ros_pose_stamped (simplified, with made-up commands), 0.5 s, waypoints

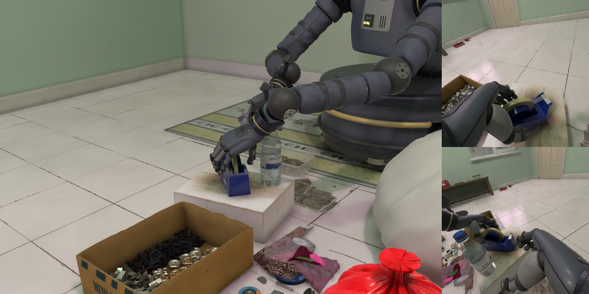R 582 66 206, 28 69 -67, 92 -38 0, 76, tips 15 1 124, 21 92 125, 4 92 125, -12 92 122, -28 94 107. L 724 159 165, -13 -37 -92, -95 33 0, 64, tips 15 -7 124, 21 -86 125, 4 -86 126, -13 -87 122, -28 -89 109. Camera 1215 1123 622, -40 -85 -36, -90 44 -4
right_pose: {position: {x: 0.5819, y: 0.0657, z: 0.2057}, orientation: {x: -0.760, y: -0.508, z: -0.337, w: 0.227}}
right_gripper: {position: 0.0759}
right_thumb: {thumb_x: 0.0152, thumb_y: 0.0012, thumb_z: 0.1244}
right_index: {index_x: 0.0207, index_y: 0.0922, index_z: 0.1255}
right_middle: {middle_x: 0.0043, middle_y: 0.0920, middle_z: 0.1255}
right_ring: {ring_x: -0.0124, ring_y: 0.0925, ring_z: 0.1217}
right_little: {little_x: -0.0280, little_y: 0.0940, little_z: 0.1072}
left_pose: {position: {x: 0.7242, y: 0.1588, z: 0.1647}, orientation: {x: 0.568, y: -0.798, z: 0.117, w: 0.164}}
left_gripper: {position: 0.0640}
left_thumb: {thumb_x: 0.0149, thumb_y: -0.0072, thumb_z: 0.1242}
left_index: {index_x: 0.0209, index_y: -0.0864, index_z: 0.1255}
left_middle: {middle_x: 0.0041, middle_y: -0.0860, middle_z: 0.1255}
left_ring: {ring_x: -0.0130, ring_y: -0.0867, ring_z: 0.1217}
left_little: {little_x: -0.0277, little_y: -0.0890, little_z: 0.1093}

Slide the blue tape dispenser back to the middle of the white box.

right_pose: {position: {x: 0.5818, y: 0.0656, z: 0.2058}, orientation: {x: -0.760, y: -0.508, z: -0.337, w: 0.227}}
right_gripper: {position: 0.0762}
right_thumb: {thumb_x: 0.0151, thumb_y: 0.0009, thumb_z: 0.1243}
right_index: {index_x: 0.0208, index_y: 0.0923, index_z: 0.1256}
right_middle: {middle_x: 0.0043, middle_y: 0.0919, middle_z: 0.1255}
right_ring: {ring_x: -0.0123, ring_y: 0.0924, ring_z: 0.1217}
right_little: {little_x: -0.0279, little_y: 0.0949, little_z: 0.1070}
left_pose: {position: {x: 0.7224, y: 0.1894, z: 0.2478}, orientation: {x: 0.560, y: -0.787, z: 0.146, w: 0.212}}
left_thumb: {thumb_x: 0.0150, thumb_y: -0.0067, thumb_z: 0.1244}
left_index: {index_x: 0.0206, index_y: -0.0865, index_z: 0.1255}
left_middle: {middle_x: 0.0042, middle_y: -0.0858, middle_z: 0.1255}
left_ring: {ring_x: -0.0130, ring_y: -0.0864, ring_z: 0.1217}
left_little: {little_x: -0.0276, little_y: -0.0882, little_z: 0.1094}
